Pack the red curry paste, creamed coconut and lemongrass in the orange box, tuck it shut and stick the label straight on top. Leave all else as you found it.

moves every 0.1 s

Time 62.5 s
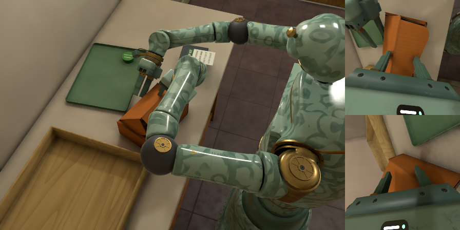C555 R474745445462557427526582551062e567705491 L501727426471593523574537444061e498670344

L488515508
R501501497 L490517507500501501495
L496520503500501500500
L501522499499500498492
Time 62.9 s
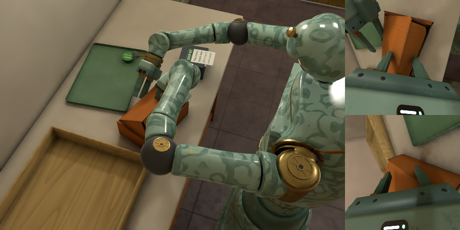C555 R473746444462557428526582551063e566706490 L498734428471593523574536443049e498674346

L507522495497500496500
L510523492496500495512
R501500499 L511522491496500495500
L511518491497500496500
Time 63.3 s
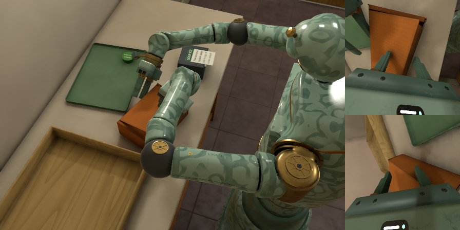C555 R474746444462557428526582551062e566706490 L501742426476595518576530442061e497679346

L510513492
L508508494
hold
L502502499
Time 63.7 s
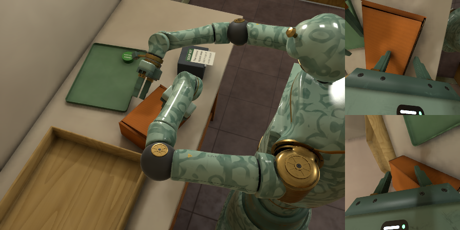C555 R474746444462557427527582551062e566706490 L504746423478596517576528441061e497681345

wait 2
L501500500
L501501500
L501502500
L502504499
L502505499
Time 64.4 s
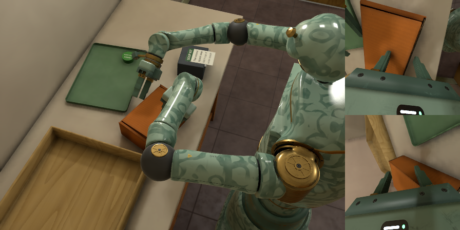C555 R474746444462557427527582551062e566706490 L504747423478596517576528441061e497681345

L502506499
L502506499
L502506499499500499500
L503506499
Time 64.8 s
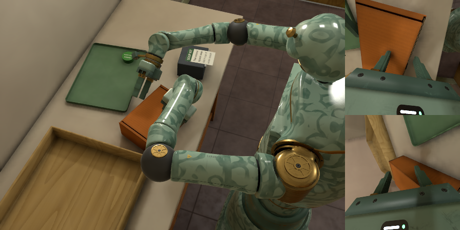C555 R474746444462557427527582551062e566706490 L505749423478596517576527441061e497683345

L503506499
L502505499
L502505499500499499500
hold
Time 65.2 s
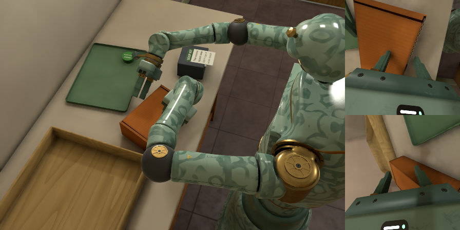C555 R474746444462557427527582551062e566706490 L505750423478596517577528442062e497683345

hold
R500495504 L501498499
R501490510 L500491499
R506483520499499500500 L496479500501500497500
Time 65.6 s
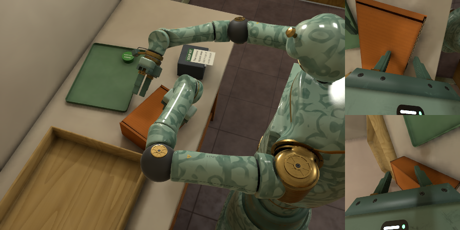C555 R474743447462557427527582551062e567705491 L505748423479596517577527442060e497682345

R513479526499499499492 L489471501503499495460
R526480530497500498500 L476473503508498490460
R538484531496500497500 L464481505513497485460
R547488532495501497500 L457489505517496481472
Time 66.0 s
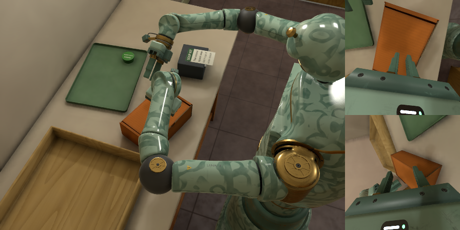C555 R486736460464555425529583547054e576702502 L493738425495595530583521448005e497682337

R552491531494502497500 L455492503520496480500
R555493530493504498500 L457494502521495480500
R555494529492506498500 L462495501520495480500
R554497529492508499500 L469496500520496481500
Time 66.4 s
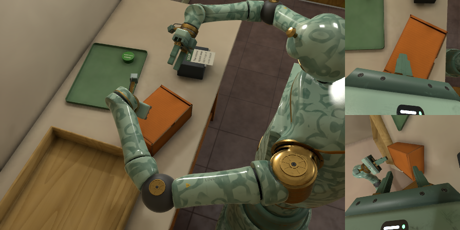C555 R508733472459549423535587536054e600704516 L476736425519581556590507458000e498692330

R554499529492509499500 L476496498518497483500
R554501528492512499500 L484497498514497487500
R554503528491514500500 L492497499509498492500
R553507528490516500500 L497498500505499496500
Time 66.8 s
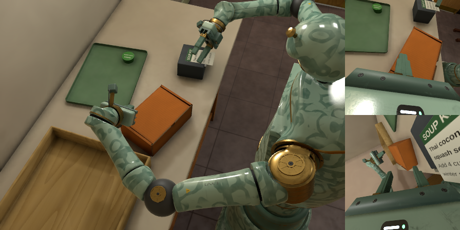C555 R531734484444540427540590518054e629701521 L470735425530565570592499462000e499699330

R551511528490518501500
R548514526491520501500
R543516524492520500500
R532514520494517499500
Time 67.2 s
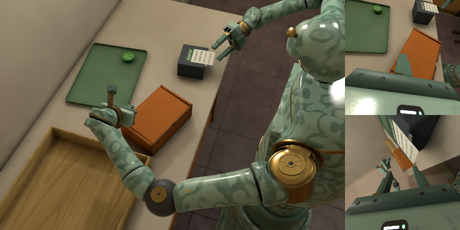C555 R551740495425532441542591496054e652687519 L470735425530564571592499462000e499700330

R520511514496512499500
R509506507
hold
R500499499499500500500
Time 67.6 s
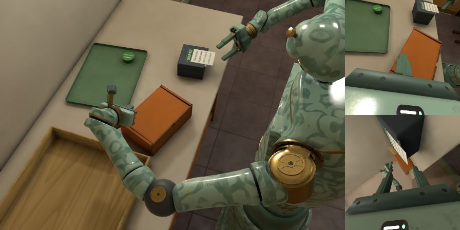C555 R554742498421531446542590490054e655682518 L470735425530564570592499462000e499700330

R500499499
hold
hold
R498500500500500501500
R494501500
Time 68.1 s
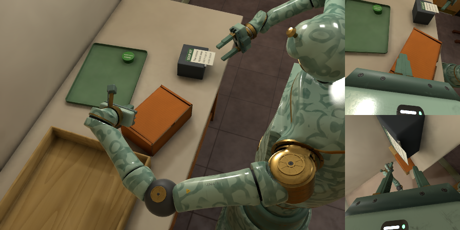C555 R553742497421530446541591490054e655683518 L470735425530564570592499462000e499700330

R490504500
R486506501
R485507502
R487506503
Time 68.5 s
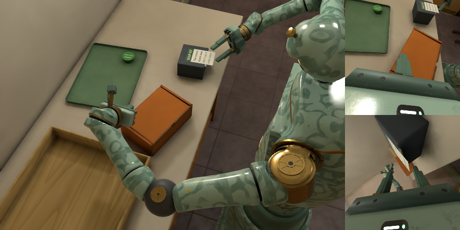C555 R548744498421530446541591490054e652689519 L470735425530564570592499462000e499700330

R491505502
R494503501
hold
hold
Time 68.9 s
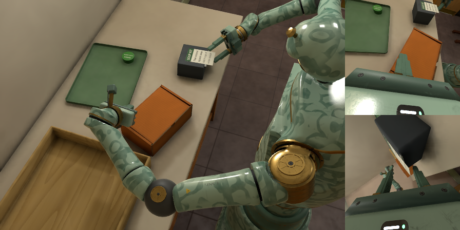C555 R545746499421530446541591490054e650692519 L470735425530564570592499462000e499700330

hold
R500500500500500500460
R500500500500500500460
R500499500500500500460
R501499500500500500483
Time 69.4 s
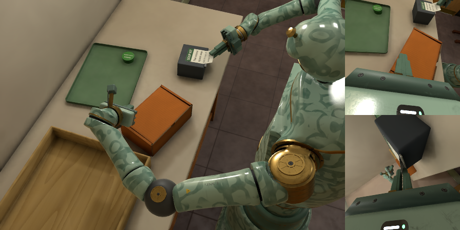C555 R545746499421530446541591490003e650692519 L470735425530564570592499462000e499700330

hold
hold
hold
R500500500500500501500
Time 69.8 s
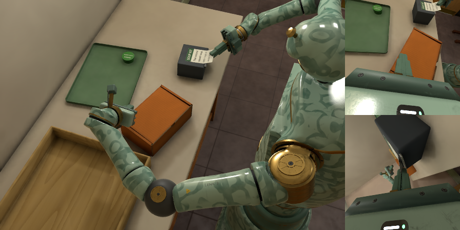C555 R545746499421530446541591490000e650692519 L470735425530564570592499462000e499700330

hold
R500499500500500500500
hold
hold
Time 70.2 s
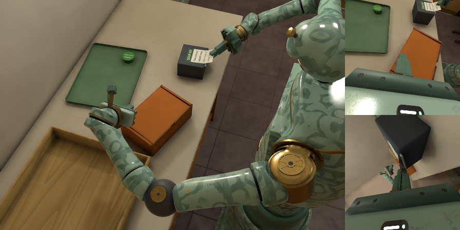C555 R545746499421530446541591491000e650692519 L470735425530564570592499462000e499700330

hold
R502498499500500501500
R504496499500500502500
R509493498500500503500
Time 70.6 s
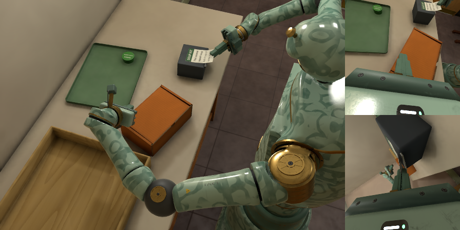C555 R546745499421529446540591491000e651691519 L470735425530564570592499462000e499700330

R512488497501501505500
R512482497501501509500
R509476498502500512500
R504472497503500513500
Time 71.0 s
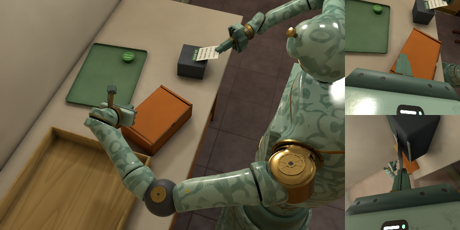C555 R550738498417521447529595492000e654685518 L470735425530564570592499462000e499700330

R498470493503499514500
R487474483502498512500
R476480474500498508500
R468486465498497503500
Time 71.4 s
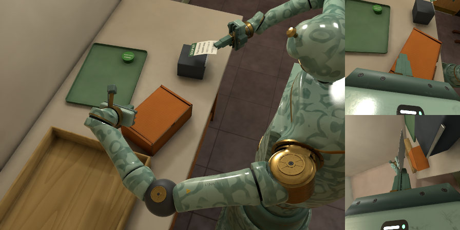C555 R545728491416509446513599496000e653686519 L470735425530564570592499462000e499700330

R464489459497497501500e477532504
R463491455498497500500
R465492452498498500500
R468493450
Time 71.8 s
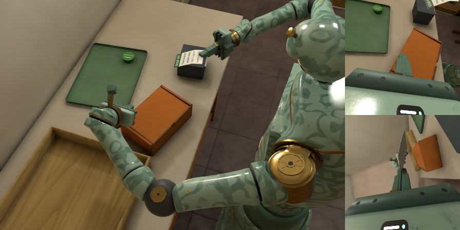C555 R531724476418506443512599493000e642699520 L470735425530564570592499462000e499700330

R471494448498501500500
R475495447499503501500
R478498445500505501500
R480501445500508501500
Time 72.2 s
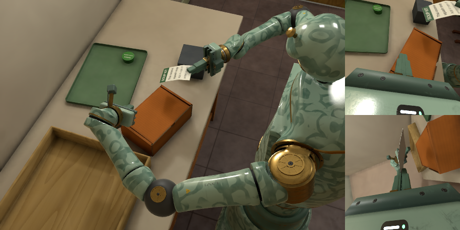C555 R518722451416504445510599491000e627714517 L470735425530564570592499462000e499700330

R481504446501511501500
R481509449502516501500
R479514454503520501500
R475517464504523501500
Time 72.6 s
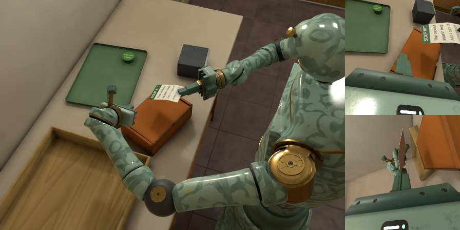C555 R509725429407503464507599492000e613740496 L470735425530564570592499462000e499700330

R474519474504523501500
R479516484503519500500
R486512492503513500500
R493506497
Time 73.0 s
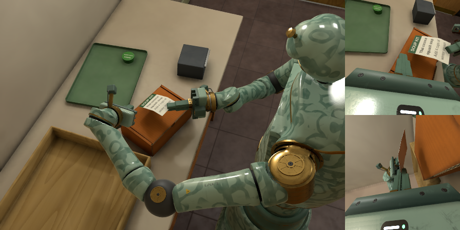C555 R501731422401503487504600495000e608754470 L470735425530564570592499462000e499700330

R499503499500502500500
hold
hold
R500503499500500499500 L504501503
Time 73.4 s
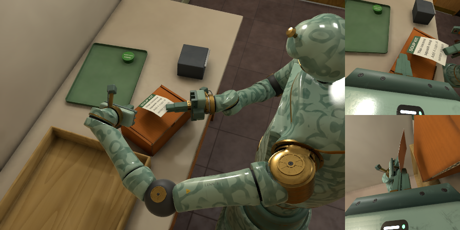C555 R500732421400503491504600496000e608755468 L470735425530564570592499462000e499700330

R501508499499500498500 L509503507
R502514499497500496500 L516505514500502501500
R502518498496500495500 L522507519
R501519498494500493500 L524509522500502501500
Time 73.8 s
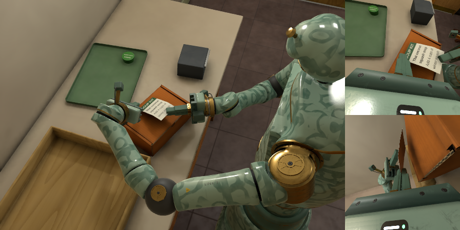C555 R500736421401507491508599493000e610755467 L474736429530565570592499460000e499702332

R501517499494500492500 L523510521
R501512500495500493500 L516510515500501500500
R501507500496500496500 L511511509501501500500
R500503500498500498500 L505511503
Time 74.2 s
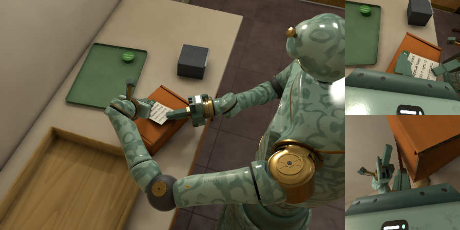C555 R500743421402516490518597485000e610756466 L483742437532565570591500459000e500705335

L502509501
L500507500
L500505500
hold
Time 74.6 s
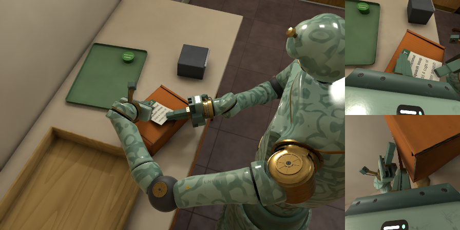C555 R500743421402517490518597484000e610756466 L483745437532564570591500459000e501707335

hold
hold
hold
L500501500
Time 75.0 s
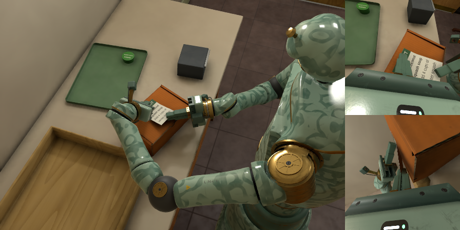C555 R500743421402517490518597484000e610756466 L483745437532564570591500459000e501707335

L500502500
L501503500
L501503500
L501503499499500500500
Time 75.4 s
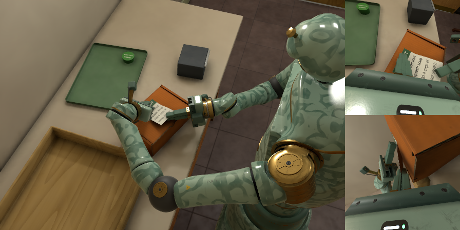C555 R500743421402517490518597485000e610755466 L483745437532564570591501459000e501707335

L500503499
hold
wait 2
R501497500500500500514
R501496500
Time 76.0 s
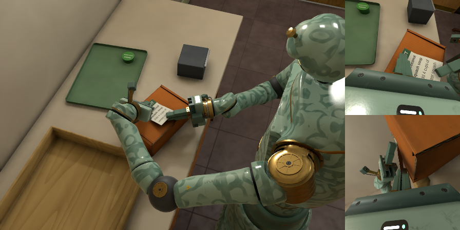C555 R500743421402517490519597485013e610755467 L483745437532564570591500459000e501707335

hold
hold
R502500498
R506500496
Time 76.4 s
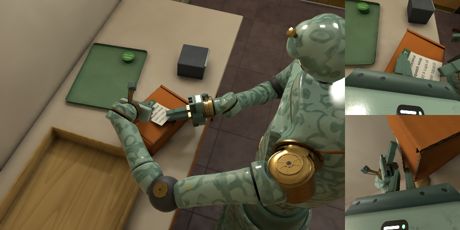C555 R501742420402517490518597485014e610756466 L483745437532564570591500459000e501707335

R511500491
R515501487
R517504486
R516508487500499500500
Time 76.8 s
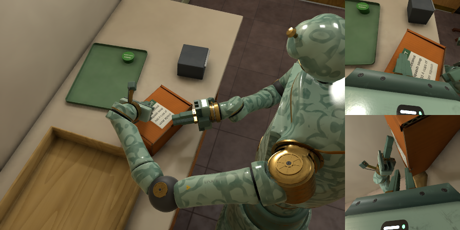C555 R507743416402517490519597485014e615757463 L483745437532564570591500459000e501707335

R511514491
R506519495
R501520499
R498517501
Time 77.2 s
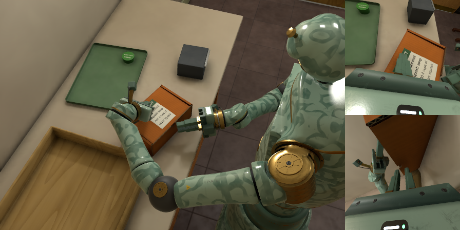C555 R510750413402517489519597485014e620758461 L483745437532564570591500459000e501707335

R497510503
R497504503
hold
hold
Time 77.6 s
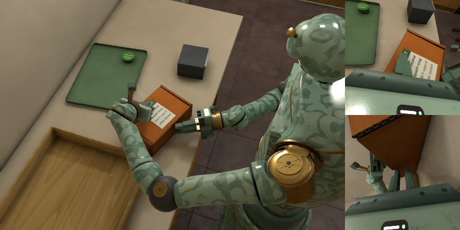C555 R509753414402517489519597485014e620758462 L483745437532564570591500459000e501707335

hold
L502503499
L504503497
L507503494
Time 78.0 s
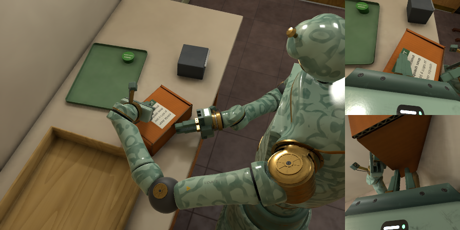C555 R509753414402517489519597485014e620758462 L484745437532564570591500459000e501707334

L511503490
L515503488
L517503487
L517503486
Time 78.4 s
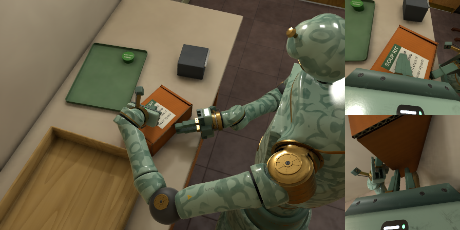C555 R509753414402517489519597485014e620758462 L490745432531564570591501459000e502708328

L517503485
L518503485
L518502485
L518502486
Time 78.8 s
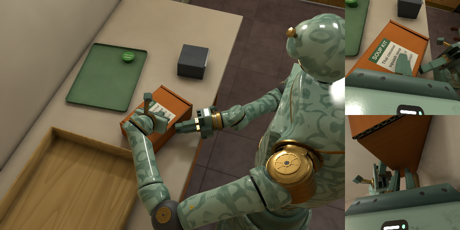C555 R509753414402517489519597485014e620758462 L497746426531564570591501459000e503709319

L517502487
L514502489
L509502492
L506502496
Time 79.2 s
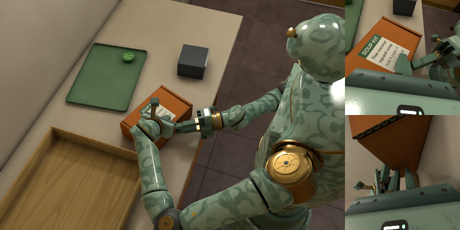C555 R509753414402517489519597485014e620758462 L502746422531564570591500459000e505709314

L503502498
hold
hold
hold
L500498500
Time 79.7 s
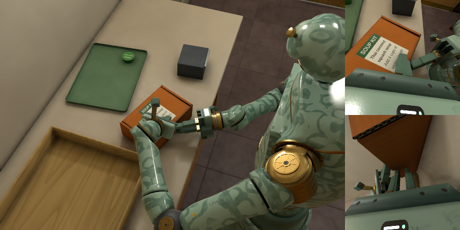C555 R509753414402517489519597485014e620758462 L502746421532564570591500459000e505709313

L499494500
R503498499 L495485497
R506494498 L491478491500500500540
R511488500 L485475483500500500540
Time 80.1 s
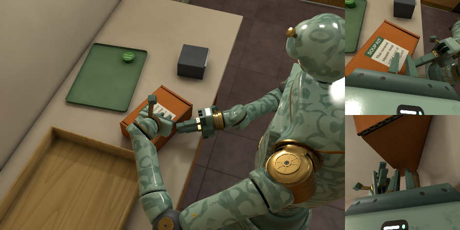C555 R510752414402517489519597485014e620758461 L500741420531565570591500459018e504706312

R515483502 L482476478500500500540
R511487502e514502490 L487484484500501500520
Re519504473
Re520505464 L500499499
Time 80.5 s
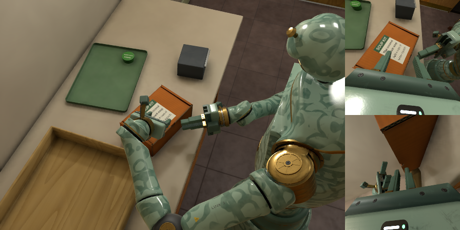C555 R514747414402517489519597485014e626759457 L495734414532564569591500458060e505702308

Re519503463
R501500501e517501463
R505493505500501500540e515499474 L496495494
R514480512500501500540e512499494 L486486481
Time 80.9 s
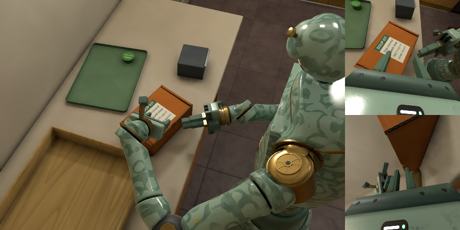C555 R515745416402517489519597484032e633760443 L494733412532564569591500458060e505702308

R520471517500500500540e510499510 L478478471
R521470518500500500513 L477477470
R517473516 L480480475
R512481512 L486487482
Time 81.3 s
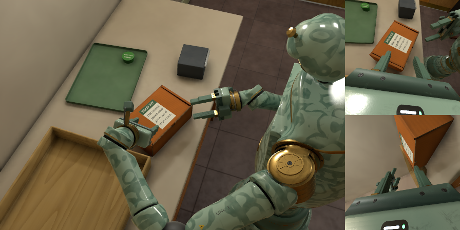C555 R523733423402517489519597484060e636759448 L484724400532564570591500458060e506696302

R507489507 L492493490
L498497496
L500499499
R500499500
